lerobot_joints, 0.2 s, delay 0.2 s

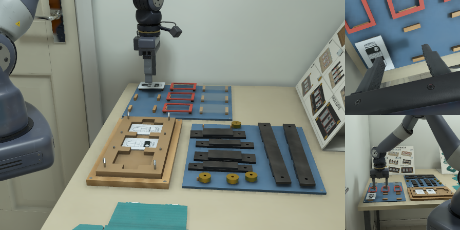R joints -19 47 80 0 55 55, 530 158 67, -1 -1 -100, -59 -80 1, 65. Torso joints 492. Base. Camera -37 -962 480, 46 80 -40, 86 -50 -2
{"j1.pos": -18.5, "j2.pos": 46.6, "j3.pos": 79.5, "j4.pos": -0.1, "j5.pos": 54.5, "j6.pos": 55.1, "grip.pos": 59, "t1.pos": 492.1, "forward.pos": 0.0, "left.pos": 0.0, "turn_left.pos": 0.0}

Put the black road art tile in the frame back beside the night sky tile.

{"j1.pos": -22.6, "j2.pos": 53.3, "j3.pos": 69.1, "j4.pos": 0.2, "j5.pos": 58.0, "j6.pos": 58.9, "grip.pos": 59, "t1.pos": 492.1, "forward.pos": -0.1, "left.pos": 0.0, "turn_left.pos": 0.0}
